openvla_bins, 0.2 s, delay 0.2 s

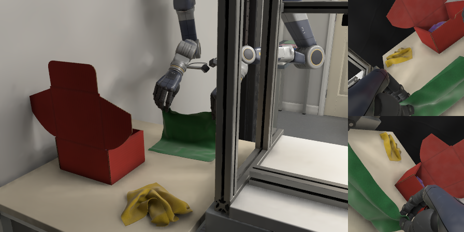R -27 -31 1320, -22 93 30, -35 21 -91, 0, tips 14 44 123, 21 56 125, 4 56 125, -12 51 122, -27 53 109. L 147 2 1223, -11 95 29, 56 -18 81, 0, tips 14 -38 126, 21 -50 126, 4 -47 125, -12 -47 122, -28 -49 109. Base. Camera 549, -3 -94 -34

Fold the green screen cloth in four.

134 135 141 125 128 129 0 128 128 128 128 128 128 128 128 128 128 128 128 128 128 128 134 135 142 125 128 129 1 128 128 128 128 128 128 128 128 128 128 128 128 128 128 128 128 128 128
